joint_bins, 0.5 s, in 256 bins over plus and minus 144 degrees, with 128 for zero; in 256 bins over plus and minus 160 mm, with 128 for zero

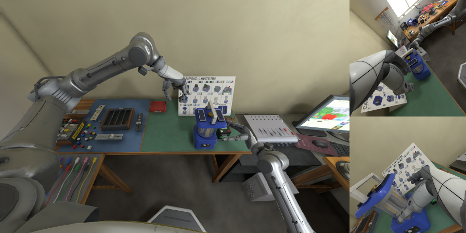R joints -6 29 -7 125 56 -34 58, 557 -213 172, 29 93 -21, 96 -30 0, 104, tips 9 -10 133, 25 112 135, 7 113 135, -11 113 131. L joints 67 52 -42 120 95 -75 -3, 557 68 355, 0 0 -100, -14 99 0, 34, tips 14 -26 134, 25 -76 135, 6 -75 135, -11 -43 71. Torso joints 782. Base. Head 8 46. Camera 135 11 680, 69 10 -72, 14 -99 0

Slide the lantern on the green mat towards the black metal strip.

129 126 127 128 125 127 129 255 128 128 128 128 128 128 128 128 128 128 128 128 128 128 128 128 128 128 128 84 128 128 128 128 128 128 128 128 128 128 128 128 128 128 128 128 128 128
